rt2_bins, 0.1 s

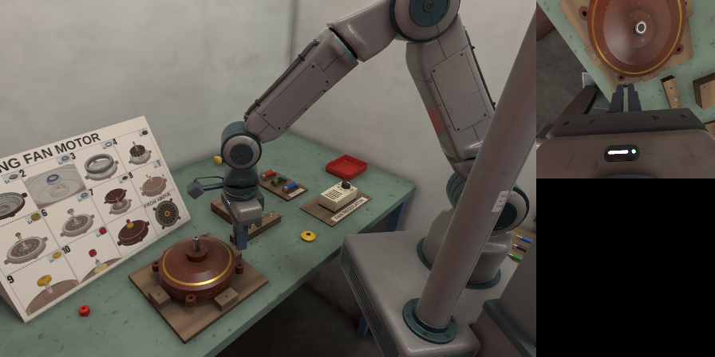R 139 462 106, -1 0 -100, 97 26 -1, 7. Camera -415 515 590, 85 -16 -51, -16 -99 5

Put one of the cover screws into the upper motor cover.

0 127 128 125 128 128 128 254
